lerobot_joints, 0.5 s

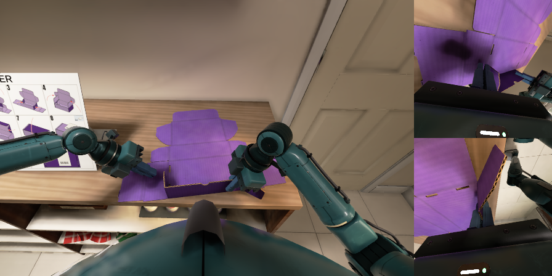R joints 20 21 -33 114 50 -103 133, 366 -71 36, -3 38 -93, -99 -11 -1, 3. L joints 62 62 -88 108 99 -45 40, 411 164 40, 7 -60 -80, 8 -79 60, 3. Torso joints 460. Base. Head -1 48. Camera 107 -1 526, 67 -1 -74, -1 -100 0
{"right_j1.pos": 20.0, "right_j2.pos": 20.8, "right_j3.pos": -32.5, "right_j4.pos": 114.3, "right_j5.pos": 49.6, "right_j6.pos": -102.8, "right_j7.pos": 133.0, "right_grip.pos": 2, "left_j1.pos": 62.4, "left_j2.pos": 61.5, "left_j3.pos": -88.1, "left_j4.pos": 108.0, "left_j5.pos": 98.8, "left_j6.pos": -44.8, "left_j7.pos": 39.8, "left_grip.pos": 3, "t1.pos": 459.9, "forward.pos": 0.0, "left.pos": 0.0, "turn_left.pos": 0.0, "pan.pos": -0.8, "tilt.pos": 47.7}

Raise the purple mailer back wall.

{"right_j1.pos": 19.4, "right_j2.pos": 20.9, "right_j3.pos": -32.7, "right_j4.pos": 113.5, "right_j5.pos": 49.2, "right_j6.pos": -101.8, "right_j7.pos": 132.3, "right_grip.pos": 0, "left_j1.pos": 77.2, "left_j2.pos": 40.5, "left_j3.pos": -93.2, "left_j4.pos": 90.4, "left_j5.pos": 84.3, "left_j6.pos": -72.9, "left_j7.pos": 56.3, "left_grip.pos": 45, "t1.pos": 459.4, "forward.pos": 0.0, "left.pos": 0.2, "turn_left.pos": 0.0, "pan.pos": -0.9, "tilt.pos": 47.7}
